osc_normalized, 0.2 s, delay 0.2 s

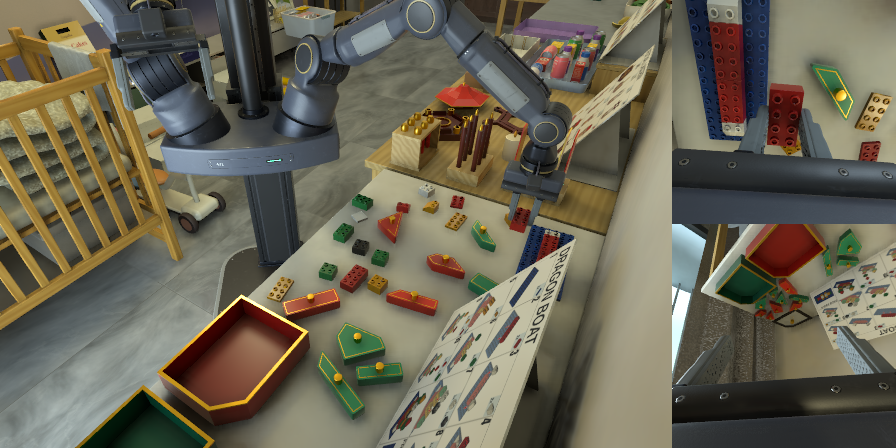R 494 -52 437, 63 12 -77, -19 98 0, 110. L 430 610 87, -1 0 -100, -57 -82 1, 30. Base. Camera 1154 158 692, -78 4 -63, 8 100 -3

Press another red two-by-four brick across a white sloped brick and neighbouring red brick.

[0.000, 0.000, 0.000, 0.000, 0.000, 0.000, -1.00, 0.028, 0.138, -0.088, 0.000, 0.000, 0.000, 0.99, 0.000, 0.000, 0.000]
